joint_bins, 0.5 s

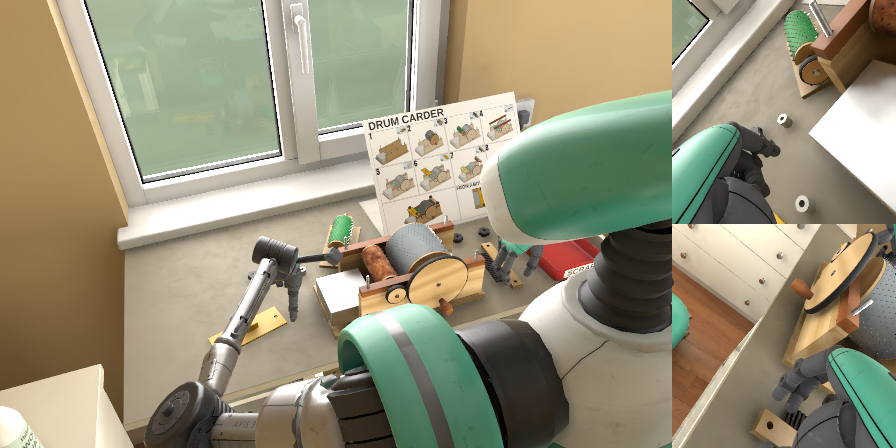R joints 44 55 -46 83 99 -76 -76, 469 -270 881, 0 -2 -100, 3 100 -2, 36, tips 15 21 125, 23 74 126, 6 69 124, -10 40 66, -22 39 60. L joints 44 44 -47 93 43 -61 22, 570 204 895, 0 3 -100, -96 27 1, 71, tips 15 12 123, 15 -104 124, 6 -44 74, -10 -40 66, -21 -39 60. Torso joints 316. Base. Camera -215 330 1655, 77 -23 -59, -32 -95 -5

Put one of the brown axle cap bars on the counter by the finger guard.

128 128 128 128 128 128 128 189 129 106 126 122 149 126 128 110 93 128 128 128 128 128 128 128 128 128 128 128 128 128 188 128 128 128 128 128 128 128 128 128 128 128 128 128 128 128 128 128 128 128
